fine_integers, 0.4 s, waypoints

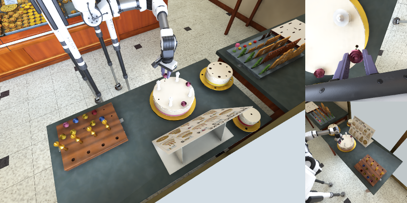R 689 147 149, -1 0 -100, -99 -14 1, 29. Base. Camera 1110 -323 825, -42 35 -84, 68 73 -3
68867,14704,14885,23658,-20598,-201,2889,0,0,0

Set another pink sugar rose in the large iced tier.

68497,14631,12935,23718,-20592,-195,2636,-41,19,-2
